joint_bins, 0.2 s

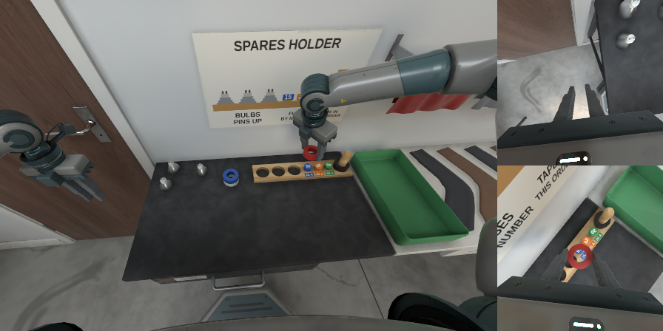R joints 105 39 -116 114 -100 82 -46, 589 -263 936, 16 -26 -95, -86 -52 0, 59. L joints 84 78 -91 120 86 -84 40, 467 445 913, 1 -1 -100, -4 -100 1, 26. Torso joints 703. Base. Head -4 50. Camera 132 -4 1423, 64 -4 -77, -7 -100 0

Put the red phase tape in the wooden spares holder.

130 143 126 128 125 127 114 112 128 128 128 128 128 128 128 51 128 128 128 128 128 128
